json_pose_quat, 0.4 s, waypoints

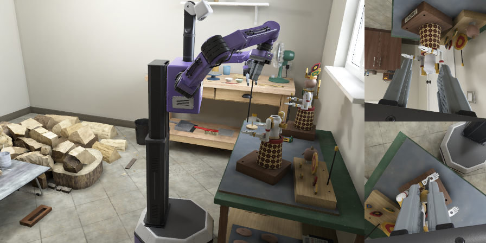R 370 -234 495, -26 -17 -95, -57 82 1, 12. L 426 218 377, 7 -77 -63, 99 -3 15, 36. Base. Camera 193 -1574 750, -10 93 -34, 99 11 3
{"right": {"position": [0.370, -0.234, 0.495], "rotation": [0.152, 0.295, -0.942, 0.042], "gripper": 0.012}, "left": {"position": [0.426, 0.218, 0.377], "rotation": [0.342, 0.670, 0.607, -0.256], "gripper": 0.036}, "base": [0.000, 0.000, 0.000]}

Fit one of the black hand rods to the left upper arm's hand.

{"right": {"position": [0.372, -0.225, 0.338], "rotation": [0.153, 0.279, -0.947, 0.038], "gripper": 0.000}, "left": {"position": [0.426, 0.217, 0.378]}}
